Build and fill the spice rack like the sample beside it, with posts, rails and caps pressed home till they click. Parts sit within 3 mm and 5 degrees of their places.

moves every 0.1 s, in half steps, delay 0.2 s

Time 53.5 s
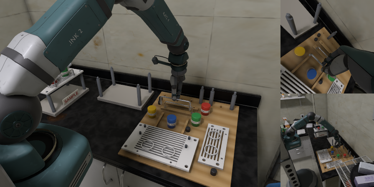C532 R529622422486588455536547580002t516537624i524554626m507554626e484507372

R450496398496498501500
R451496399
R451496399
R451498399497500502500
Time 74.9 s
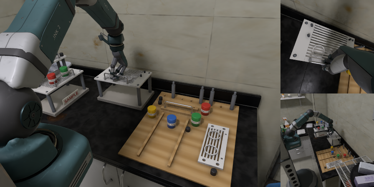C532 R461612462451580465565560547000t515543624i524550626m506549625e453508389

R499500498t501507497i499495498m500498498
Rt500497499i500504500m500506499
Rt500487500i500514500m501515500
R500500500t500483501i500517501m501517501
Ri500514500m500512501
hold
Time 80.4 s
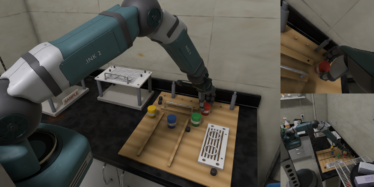C532 R567640431505600495570500571038t515519624i524572625m506572625e499526370

Rt501507499i500497499m500498499
Rt501514498i499495499m500495498
R500498500t501517496i499492498m500493497
R500488500
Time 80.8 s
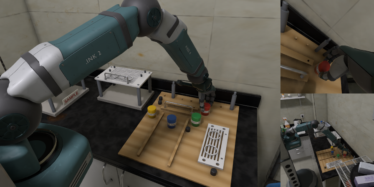C532 R567640431505600495570500571035t515520625i524570626m506570626e499526370

R500474500500498500500t501516497i499490498m500491498
R500452500t501516497
R500432500
R494408502
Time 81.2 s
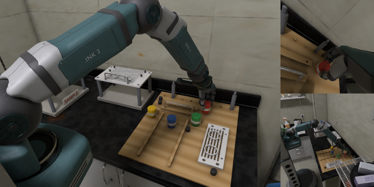C532 R567638432505600495570500571033t515521624i524570625m506569625e498524370

R482396506500498500500
R460398517500494500500
R436412527500490500500
R414440535498486501500
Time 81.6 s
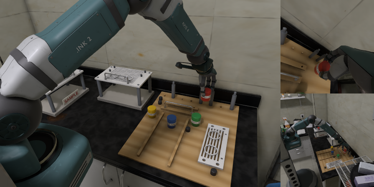C532 R565618432505600495569500572033t515521624i524569626m506569626e494512367

R401464540498482501500
R393480544498482501500
R391486545500480500500
R390490546500480500500
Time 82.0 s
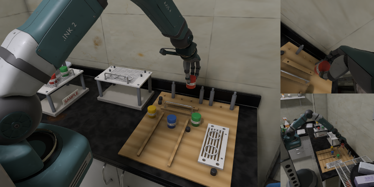C532 R547606440506600495561500579033t515521624i524569626m506569626e483500366

R390490546500480500500
R390490546500480503500
R390490546500480503500
R388490547501480502500
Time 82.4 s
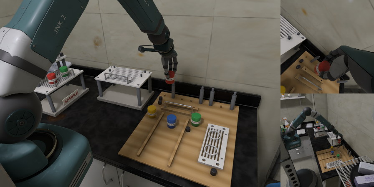C532 R525604449507600496549500587033t515521624i524569626m506569626e473495368

R390490546500478500500
R388488547500478500500
R388488547500478500500
R387490546501480502500
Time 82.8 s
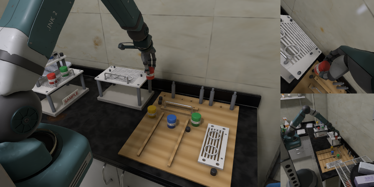C532 R506602457507600497537500593033t515521624i524569626m506569626e464492371

R389490544501480502500
R389490544500480500500
R391490545500478500500
R401490540500482500500
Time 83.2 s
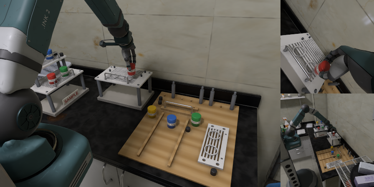C532 R480600467507600499521500598033t515521624i524569626m506569626e455491374

R416492534500486500500
R438494523500490500500
R457496516500492500500
R477498509
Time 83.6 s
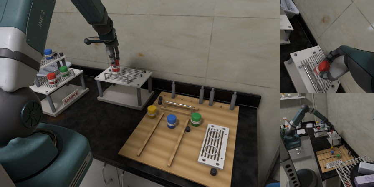C532 R462598475507600499508500600033t515521624i524569626m506569626e448492377

hold
R499500498
hold
hold
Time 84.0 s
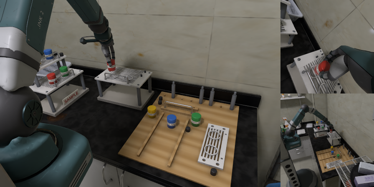C532 R458598477507600499506500600033t515521624i524569626m506569626e446493378

hold
R502512499503500500500
R502524499506500498500
R502528499506498498500
R502522499
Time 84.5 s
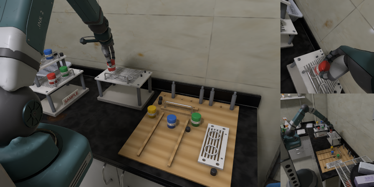C532 R458598476507600500506500600033t515521624i524569626m506569626e446493378

R502520499
R502520499
R500522500
R500520500
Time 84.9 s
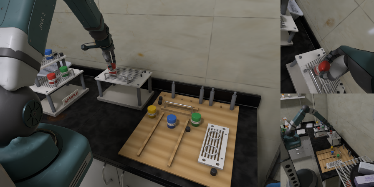C532 R458604476508600503505497600033t515521624i524569626m506569626e446495380

R500512500
hold
hold
R499502498t502513498i499493499m500494498
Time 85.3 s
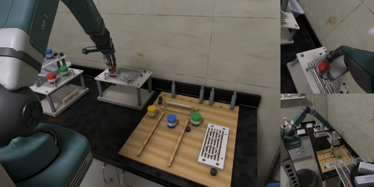C532 R458608476508600503505497600033t515521624i524569626m506569626e446497381

Rt501504499i500498499m500498499
R500500500t500499500i500501500m500501500
R500494500500500500500t500497500i500503500m500503500
R500480500t500495500i500505500m500505500
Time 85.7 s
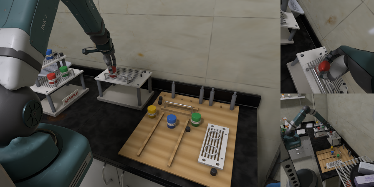C532 R458608476508600503505497600034t515520624i524570626m506569626e446497381

R503462498t500484499i500518499m500519499
R519450486500504500500t500488500i499515500m500515500
R540448473500508500500t500494500i499509500
R567472456500514500500m500501500
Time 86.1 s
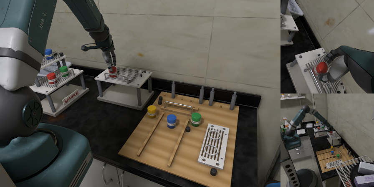C532 R459602476508600503505497600058t515509624i524582625m506582626e446495380

R586504445498518501500t500501500
R594526439498520501500
R596534437497520500500
R596538437497520500500
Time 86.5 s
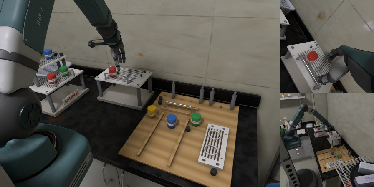C532 R473599466508600502516497599065t515507624i524587626m506586626e450489373

R596538437498520501500
R598538438500522500500
R597538436500522500500
R597538436498522501500
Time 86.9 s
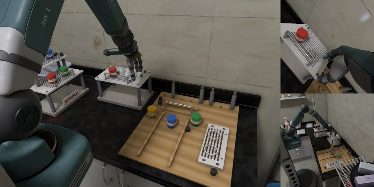C532 R492607454508600499530498595064t515507624i524587626m506586626e458489371

R597536436497522500500
R597538436499522498500
R596538437500522500500
R596538437498522501500
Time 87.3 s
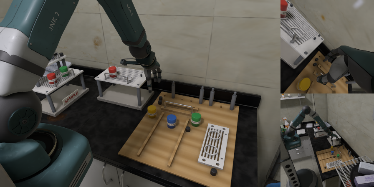C532 R511614441507600498545499589064t515507624i524587626m506586626e468492369

R597536436498522501500
R596536435500522500500
R594536436500522500500
R591534441500520500500
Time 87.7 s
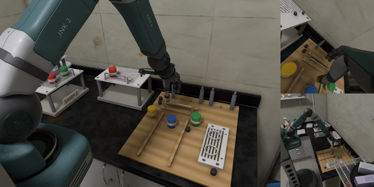C532 R528621430506600496557500582064t515507624i524587626m506586626e478497367

R581532445499516498500
R564524456499512498500
R545516467500510500500
R524508482
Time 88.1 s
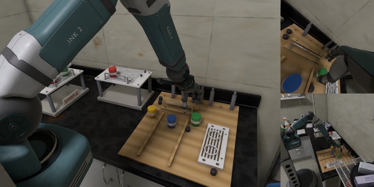C532 R546629418505600495569500573064t515507624i524587626m506586626e489503364

R510504493
hold
hold
R503512500500500500500t500505500i500496500m500495500
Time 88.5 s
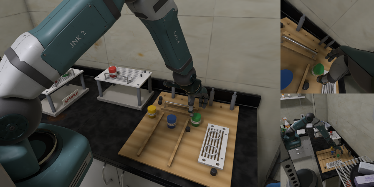C532 R552631414505600495572500570064t515507624i524587626m506586626e492506363

R504526502
R503534500t500505500i500496500m500495500
R500532500t500504500i500496500m500495500
R500524500t500504500i500495500m500495500
R500520500t500504500i500495500m500495500
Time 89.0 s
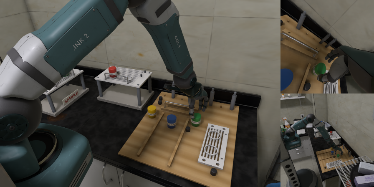C532 R552635414505600494572501570056t515511624i524583626m506582626e494509364

Rt500504500i500495500m500494500
Rt500504500i500495500m500494500
Rt500504500i500494500m500494500
Rt500504500i500494500m500494500
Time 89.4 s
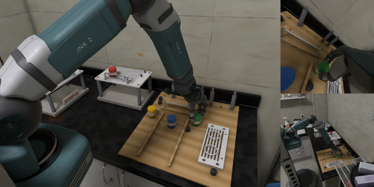C532 R552640414505600494572501570045t515516624i524577626m506575626e495512365

Rt500504500i500494500m500494500
Rt500499500i500494500m500500499
Rt500506499i500497499m500497498
Rt501513498i500496499m500495498
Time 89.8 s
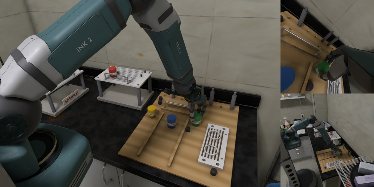C532 R552639414505600495572500570036t515519625i524570626m506568626e495512365

hold
R500490500i499495499
R498476501t501512498i499494499m500494499
R498454501i499493498m500493498
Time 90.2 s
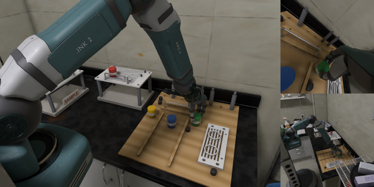C532 R552639414505600494572500570034t515520624i524570626m506568625e495512365

R495436504t501513498
R484418512500496500500
R468408524500492500500
R450414537500488500500t501514497
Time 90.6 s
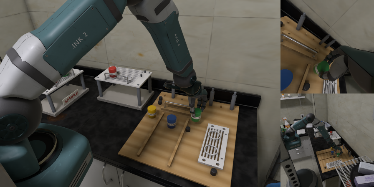C532 R552631414505600495572500570033t515520624i524569625m506567625e492506363

R434432546500484500500t501516497i499493499m500493498
R421454555498482501500t501517496i499492498m500492497
R414468563498480501500
R411476565500480500500
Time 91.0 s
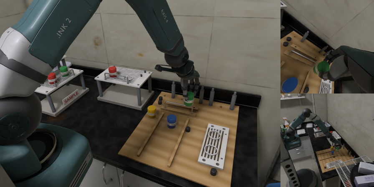C532 R543614421506600495566500575033t515520624i524569625m507567625e482494360

R408478565500480500500
R408478565501480502500
R408478565500480500500
R408478565500478500500
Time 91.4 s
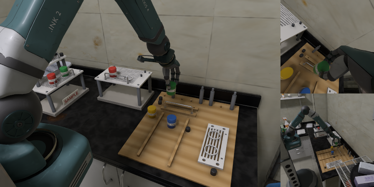C532 R528609432506600496556500583033t515520624i524569625m507567625e473490363

R408480565500478500500
R408480565501480502500
R408478565501480502500
R408478565500480500500
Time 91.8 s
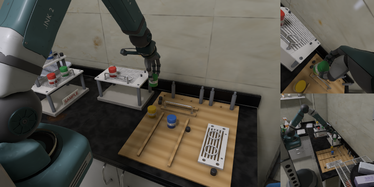C532 R507604446507600497541500591033t515520624i524569625m507567625e464488367

R410478563500480500500
R418482557500482500500
R431484548500486500500
R449488535501490502500
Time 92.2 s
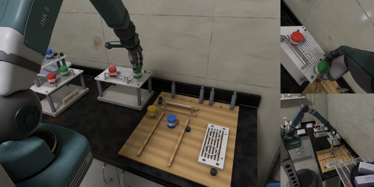C532 R489600459507600498527500596033t515520624i524569625m507567625e457489370

R464492522501494502500
R481496511
Rt502517496m499492497
hold
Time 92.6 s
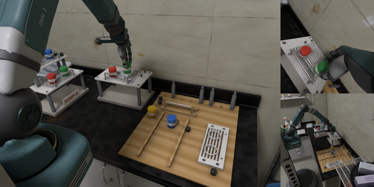C532 R478597467507600498519500598033t515520624i524569625m507567625e453489373

hold
hold
R500512500502496496500
R502524499502492493500
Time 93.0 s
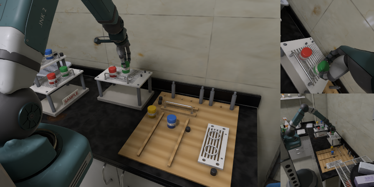C532 R477597468507600498519500598033t516520624i524569625m506567625e453490373

R500528497502492493500
R502524499504494495500
R500520500
R500520500
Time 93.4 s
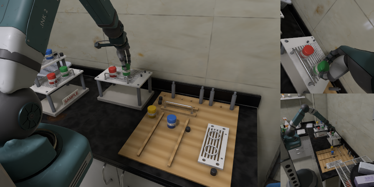C532 R477601468510599500515498599033t516520624i524569625m506567625e453491374

R500520500
R502520499
R502514499
hold
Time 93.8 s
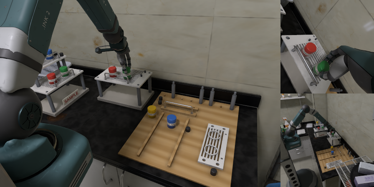C532 R478605468512599501514497599033t516520624i524569625m506567625e453493376

hold
R499502498t501512498i499494499m500494498
Rt500504500i500498500m500498500
R500500500t500499500i500501500m500501500
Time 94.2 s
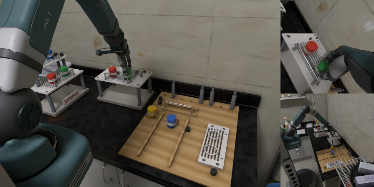C532 R478607467512599501514497599033t516520624i524569625m506567625e454494377

R500494500t500497500i500503500m500503500
R500482500t500495500i500505500m500505500
R503470500500500500500t500493500i500509500m500511500
R524470499498506501500t500497500i500507500m500509500
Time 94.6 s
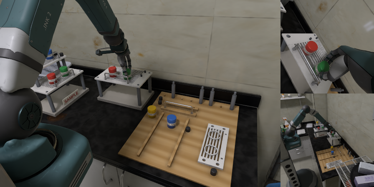C532 R478607467512599501514497599037t516518624i524571626m506569625e454493377

R553480501500512503500
R577502503501518504500t499501500i500501500
R590524501501522504500
R597538501499524506500
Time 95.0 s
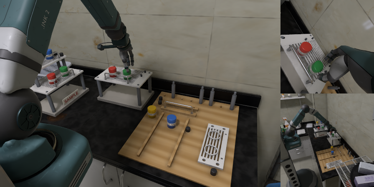C532 R481602467511599500516498599051t516513624i524579626m506579625e455492375

R597540501501524504500
R597540501501522504500
R596540499501522504500
R596542499501522504500
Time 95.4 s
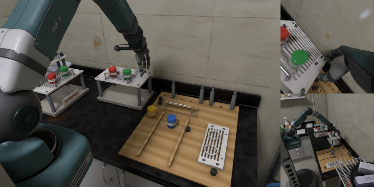C532 R499607468507600499532499595051t515514624i524580626m506580625e464499378

R596542499502520503500
R589538499502518503500
R580534498502516503500
R563526498502514503500
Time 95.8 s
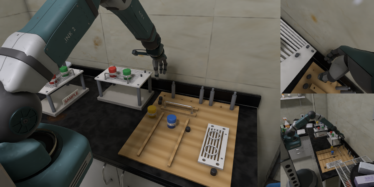C532 R521616468502600499547500588051t515514624i524580626m506580625e474509381

R546520499501510502500
R524510499
hold
hold
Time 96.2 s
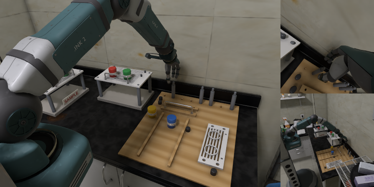C532 R534622468500600500556501583051t515514624i524580626m506580625e480518383

hold
R502516499t500512500i500488500m500488500
R502532499
R500540500t500511500i500492500m500489500
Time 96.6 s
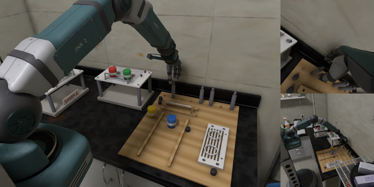C532 R535623468500600500556500583051t515514624i524580626m506580625e481519383

R500536500t501504499i499497499m500498499
R499530498t500502500i500497500m500498500
R500520500t500502499i500497499m500498499
R500512500t501508498i499495499m500495499
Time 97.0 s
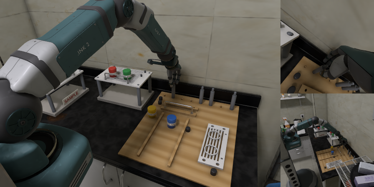C532 R535630468500600499556500583026t515526624i524568625m506567625e482524384

Rt500502500i500499500m500499500
Rt500505499i500497499m500498499
Rt500499500i500501500m500500501
Rt500504501i498496500m498496501
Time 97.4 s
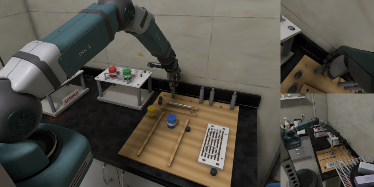C532 R535633468500600500556500583018t516531623i523564625m506564624e482526385

Rm498496500
Rt500504501m499494499
Rt500506500i499496500m500494498
Rt500507499m500494498
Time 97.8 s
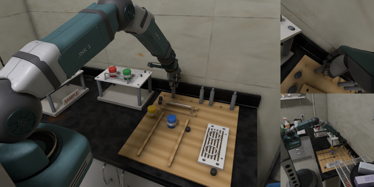C532 R535633468500600500556500583014t516532624i522562625m505562625e482526385

Rt499509498m500494498
Rt499512497i500496500
Rt499513497
Ri500495499
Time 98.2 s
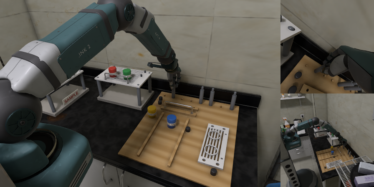C532 R535632468500600500556500583011t515534625i522561626m504558625e482526385

hold
hold
R500490500
R500476500
